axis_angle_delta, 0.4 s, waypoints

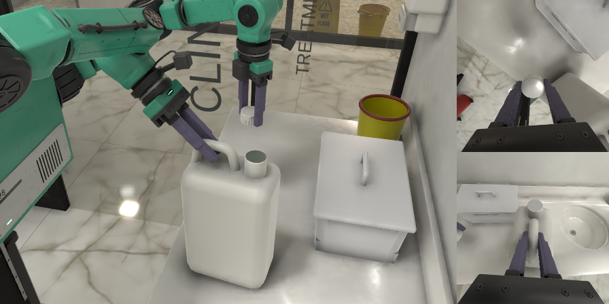R 420 115 298, 71 -8 -70, -12 -99 0, 18. L 449 316 256, -1 0 -100, 73 -68 -1, 44. Camera 585 -489 760, -18 78 -60, 97 22 0

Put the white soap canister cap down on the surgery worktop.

right position: 0.0 0.0 -0.1; rotation: 0.22 0.80 -0.57 0.1; gripper: 0.0
left position: -0.2 0.7 -14.7; rotation: -0.35 -0.92 0.15 0.1; gripper: 3.4
